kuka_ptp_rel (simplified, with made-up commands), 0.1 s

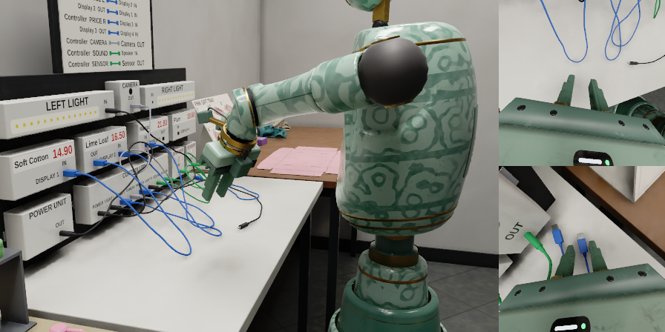R joints 76 42 -91 81 67 -82 111, 610 -328 33, 42 -29 -86, -58 -82 0, 28. L joints 77 101 -85 138 90 -55 26, 365 353 158, 44 -25 -86, -49 -87 0, 28. Torso joints 333. Base. Camera 36 1252 425, 27 -94 -22, -96 -27 0

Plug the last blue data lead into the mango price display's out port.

R: PTP_REL {A1 -0.21, A2 -0.15, A3 -0.01, A4 -0.32, A5 -0.25, A6 0.31, A7 -0.10}
